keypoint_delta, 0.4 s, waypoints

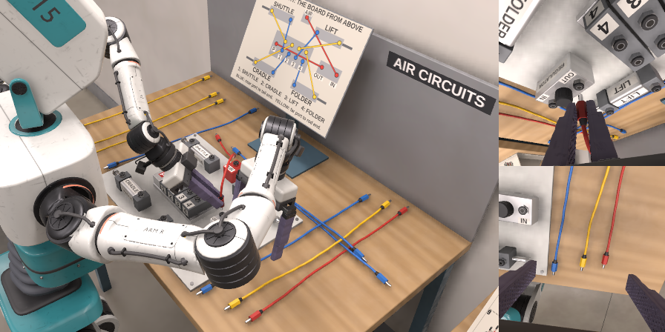R 16 821 750, -16 98 -13, 63 0 -78, 128. L -81 895 940, 64 77 -1, 2 0 100, 14. Base. Camera 1000, 0 64 77, 100 0 0

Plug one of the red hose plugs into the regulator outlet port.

R500500500 L501515501500500484501499513
